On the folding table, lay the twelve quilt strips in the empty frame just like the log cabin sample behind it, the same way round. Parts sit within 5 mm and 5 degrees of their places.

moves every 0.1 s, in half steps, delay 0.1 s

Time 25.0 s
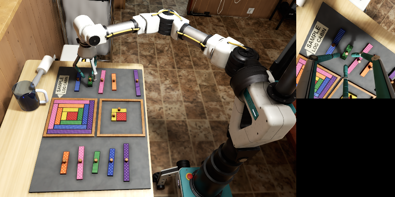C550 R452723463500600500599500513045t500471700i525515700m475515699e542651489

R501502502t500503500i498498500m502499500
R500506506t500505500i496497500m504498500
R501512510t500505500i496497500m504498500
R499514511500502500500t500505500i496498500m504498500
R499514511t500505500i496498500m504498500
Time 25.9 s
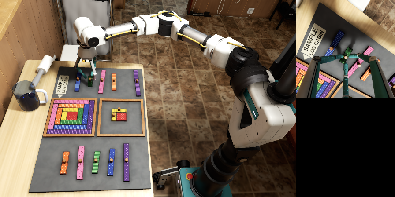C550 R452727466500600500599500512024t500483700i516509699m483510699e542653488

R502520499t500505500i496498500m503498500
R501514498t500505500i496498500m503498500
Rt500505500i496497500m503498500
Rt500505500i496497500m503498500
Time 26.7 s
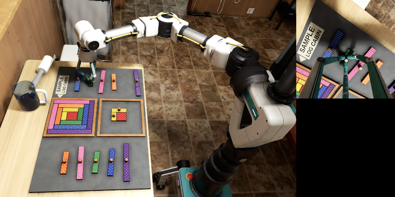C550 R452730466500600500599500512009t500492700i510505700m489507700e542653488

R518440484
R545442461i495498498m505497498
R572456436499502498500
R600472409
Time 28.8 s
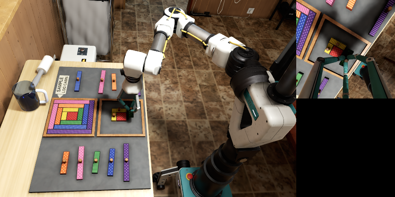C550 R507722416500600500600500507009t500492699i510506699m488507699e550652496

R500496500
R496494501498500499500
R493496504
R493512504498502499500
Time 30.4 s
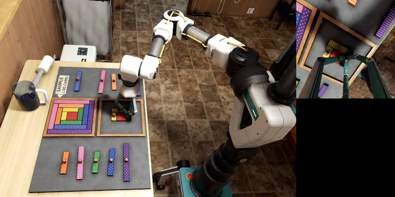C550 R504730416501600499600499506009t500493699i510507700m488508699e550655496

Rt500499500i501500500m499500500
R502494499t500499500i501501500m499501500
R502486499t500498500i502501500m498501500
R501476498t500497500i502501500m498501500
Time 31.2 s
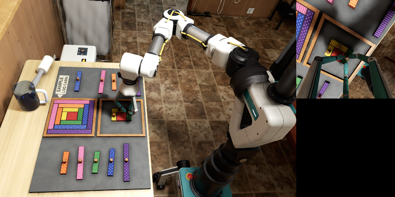C550 R503725415501600499600499507030t500480699i518511700m480512700e548652494

R453480393m501499500
R444488373501494502500
R438494360501494502500
R436496354501494502500
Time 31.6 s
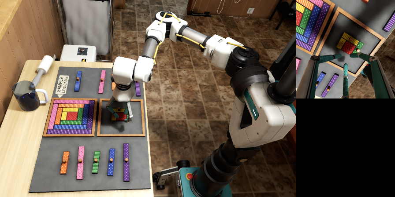C550 R496722399501600499600499509034t500477699i520512700m480512700e534653479

R436498352501494502500e419500366
R436498352501494502500e428496361
R436496352501494502500
R437496356501494502500
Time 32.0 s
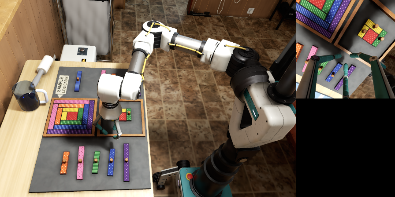C550 R486722376501600500599499512034t500477699i520512700m480512700e522652457

R446502372
R455506395501496504500
R472510429
R485514459
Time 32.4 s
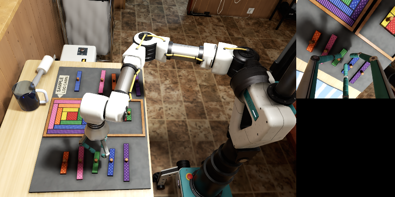C550 R477723358501600500599499515034t500477699i520512700m480512700e517652441

R494514481
R498512492
R499508496
R501504498
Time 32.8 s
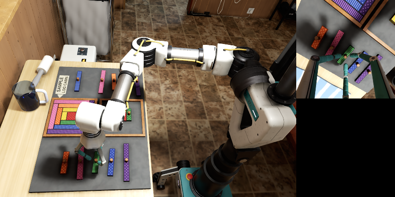C550 R475725353500600500599500515034t500477699i520512700m480512700e517654436

hold
hold
hold
R502510499t500504500i494497499m504497500
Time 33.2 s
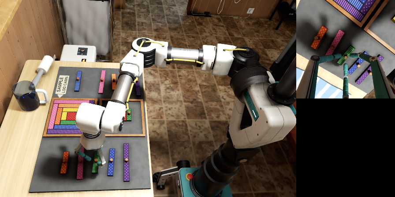C550 R475726353500600500599500515034t500477699i520512700m480512700e517654435

R502522499
R502530499t500504500m504497500
R502526499500498500500t500504500i496497500m504498500
Rt500504500i496498500m504498500
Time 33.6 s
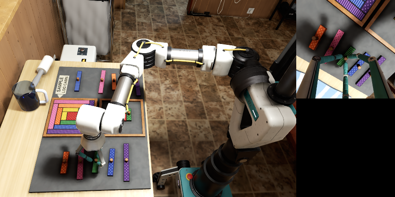C550 R475729353500600500599500515023t500481699i515509699m484509700e517656436

Rt500504500i496498500m504498500
R502502499t500504500i496498500m504498500
Rt500504500i496498500m504498500
Rt500504500i496498500m504498500
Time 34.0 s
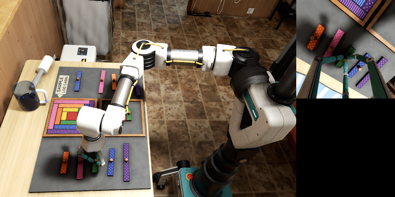C550 R475731353500600500599500516012t500487699i510506699m489506700e517657436

R501496498t500500501i500499500m501499500
R501486498t500503499i495497498m506497498
R504472499500502500500
R505454503500504500500t500506498i493496498m507496498e497472505
R509442510500512500500m506496498
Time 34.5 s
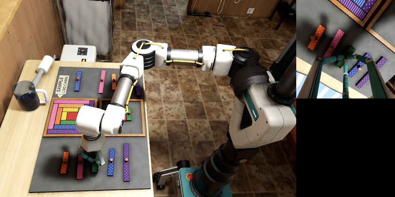C550 R475729353500600500599500516010t500488699i509505699m490506700e517655436

R515444529500528500500
R525456549500546500500
R536472570500564500500
R543484587500576500500
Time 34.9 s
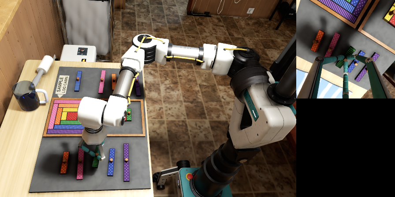C550 R477722357500600500600500504009t500488699i509505700m490506700e517652440

R548492594500584500500
R549496598499588498500
R549498598501590498500e541502600
R549498600501592498500e548500600
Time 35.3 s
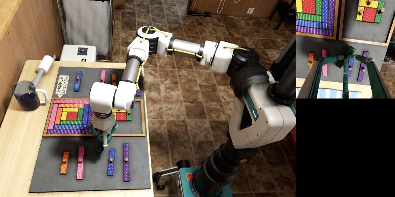C550 R483720371499600499592500462009t500488699i509505700m490506700e521653455

R549498598501592498500e550498595
R549498598502592499500
R548500596502588499500
R545502591500584500500
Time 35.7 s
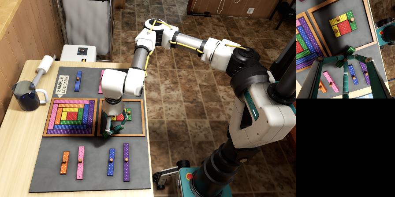C550 R491720387500600500563500422009t500488699i509505700m490506700e529652471

R537506574500568500500
R529508554499552498500
R520510531501532498500
hold
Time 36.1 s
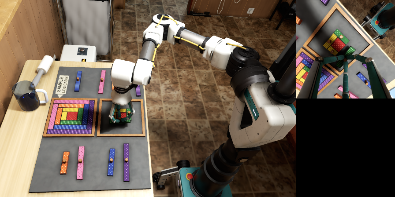C550 R496721400499600499528500404009t500488699i509505700m490506700e537653483

R506504505
hold
hold
hold
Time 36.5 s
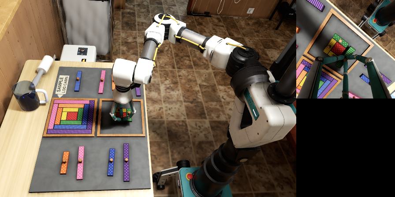C550 R498722402500600500521500402009t500488699i509505700m490506700e539654484

hold
R503516497498500501500
R503534497498502501500
R504546499498502501500
R502544499
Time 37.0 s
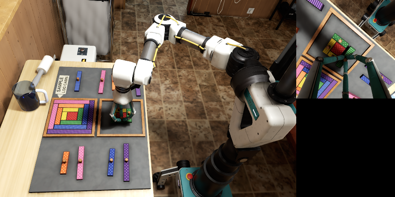C550 R498724402500600499521499402009t500488699i509505700m490506700e539655484

R502530501
R502518506
R502508506
hold
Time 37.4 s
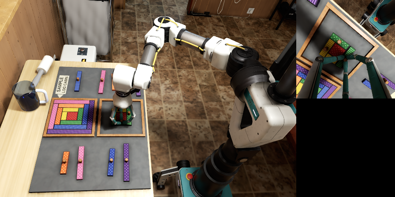C550 R498730403500600499520499402009t500488699i509505700m490506700e540658485

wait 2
R502500499t500502500i497498499m503498499
Rt500499500i500500501m500500501
Ri501500500m499500500
R502496499t500498500i501501500m499501500
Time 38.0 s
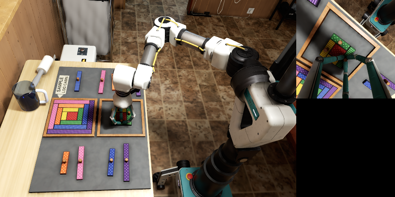C550 R498731403500600499520499402012t500488700i510506701m489506701e540658485

R502486499t500498500i502501499m498501499
R501474498t500497500i502501500m498501500
R498462492500496500500t500492500i508504500m493504500e496478499
R488454483500488500500t500491500i509505500m492505500
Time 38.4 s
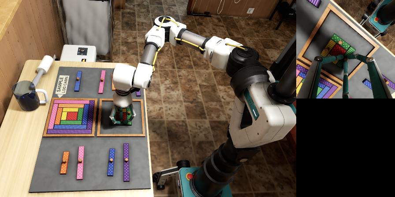C550 R497728403500600499520499402019t500483700i513507700m486508700e540657485

R465456461500470500500
R439464437501452502500
R412478410501432502500
R392486393501418502500
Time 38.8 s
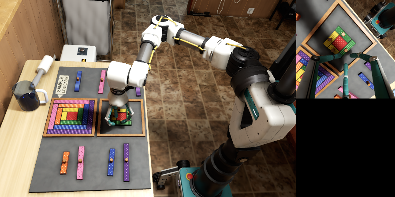C550 R491723397500600499536499407034t500476700i520511700m480512700e536654481

R382492381501410502500
R379496378501406502500e428490353
R378498376501404502500e437488344
R378496376501404504500e447486334
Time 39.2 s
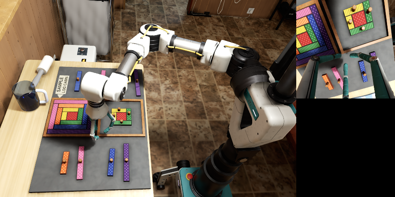C550 R473722379501600499575499434034t500476700i520512700m479512700e524653460

R379496378501404504500e461488324
R382498381499408504500e472488312
R394500394499418504500
R412504412499430504500
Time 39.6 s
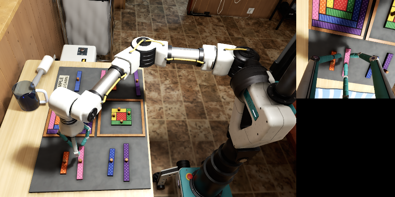C550 R454722360502600500598498479034t500476700i520512700m479512700e516651432

R442510440499452504500
R467514466501470504500
R485516486
R496514495
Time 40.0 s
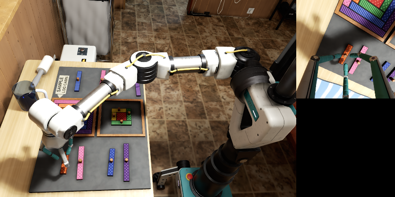C550 R444724351501600500600499505034t500476700i520512700m479512700e516650410

hold
hold
hold
R502498499
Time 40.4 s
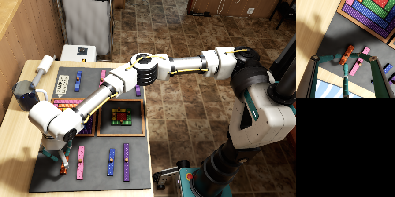C550 R444726351500600500600500507034t500476700i520512700m479512700e516651408

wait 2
R504512501t500503500i497498500m504498500
R507524502t500505500i495497500m505497500
R507530504t500505500i495497500m505497500
R507526502t500505500i495497500m505497500
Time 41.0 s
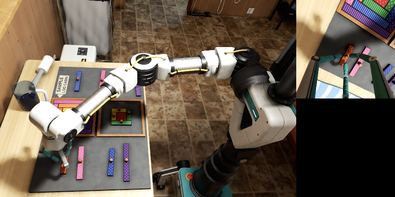C550 R444728351500600500600500507026t500480700i517509700m483510700e516653409

Rt500505500i495497500m505497500
Rt500505500i495497500m505497500
Rt500505500i495497500m505497500
Rt500505500i495497500m505497500
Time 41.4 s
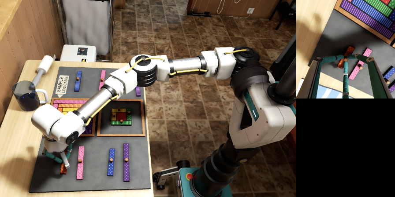C550 R444731351500600500600500507014t500486700i511506700m489507700e516654410

R502498499t500502500i498499499m502499499
R502496499t500504498i493496497m507496497
R502486499
R504472499t500504498
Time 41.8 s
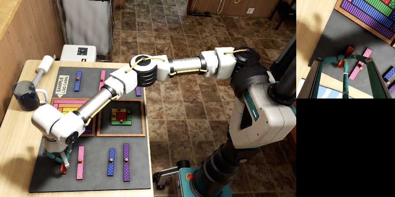C550 R444731351500600500600500507009t500488700i509505700m491506700e516654409

R507452504
R515442516i494497498
R532444544e492474578
R550456575e496482623
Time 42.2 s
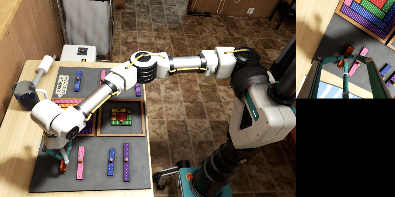C550 R445724352500600500600500507009t500488699i509505700m491506700e516652412

R568472607e505492660
R583486627499500498500e519502678
R591492639e532506680
R596496642e548506678
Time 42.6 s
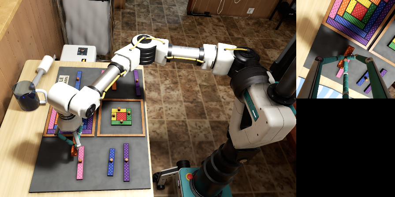C550 R456720372499600500600501507009t500488699i509505700m491506700e517650442

R598498643
R597498644
R595500640
R589502632
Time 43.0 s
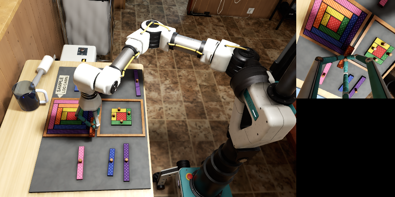C550 R471720395499600500600501507009t500488699i509505700m491506700e527651468

R573506607
R556508579
R533510546
R518508524
